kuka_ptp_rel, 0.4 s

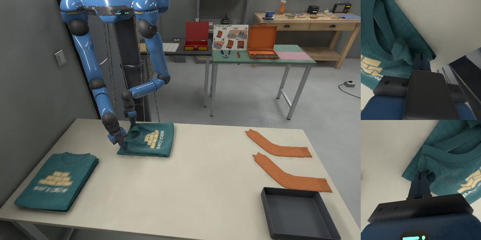R joints -34 27 60 8 -87 -16, 492 98 43, -7 12 -99, -76 64 13, 4. L joints -35 -20 117 -3 -95 -16, 280 91 43, 5 3 -100, -77 -64 -6, 5. Torso joints 716. Base. Camera 1286 576 907, -78 -12 -62, -13 99 -3

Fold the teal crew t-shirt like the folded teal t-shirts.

R: PTP_REL {A1 -0.87, A2 0.27, A3 -0.52, A4 -2.51, A5 0.02, A6 1.03}
R: GRIP(18.9)
L: PTP_REL {A1 0.48, A2 0.05, A3 -0.36, A4 0.87, A5 -0.20, A6 -0.37}
L: GRIP(17.3)
